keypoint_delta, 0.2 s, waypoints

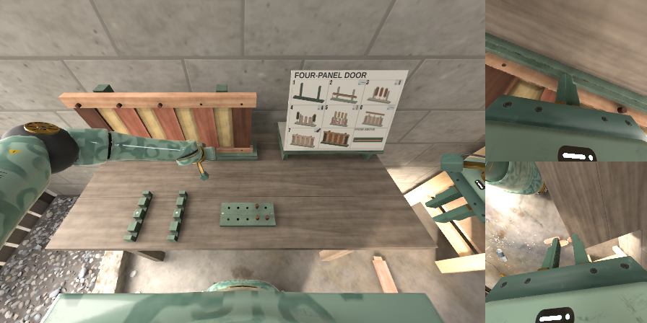R 437 358 144, 0 100 0, 19 0 98, 24. L -143 558 468, 16 80 58, -98 20 0, 0. Base. Head 0 51. Camera 606, 0 78 62, 100 0 0

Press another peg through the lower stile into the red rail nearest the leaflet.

R500500500 L500500500 E499499
